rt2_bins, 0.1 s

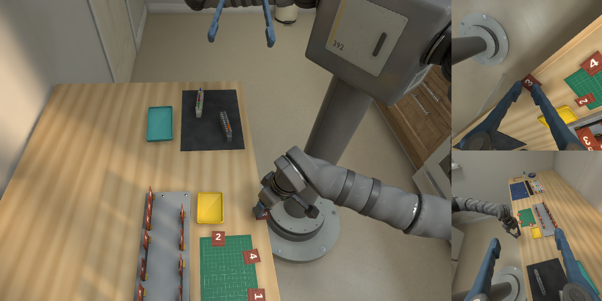R 408 -134 405, 53 58 -62, 75 -66 3, 124. L 485 97 17, 2 -21 -98, 100 3 1, 22. Camera 838 319 749, -42 -48 -77, -78 63 4

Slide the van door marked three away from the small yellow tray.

0 128 128 128 128 128 128 0 128 128 129 128 128 128 210
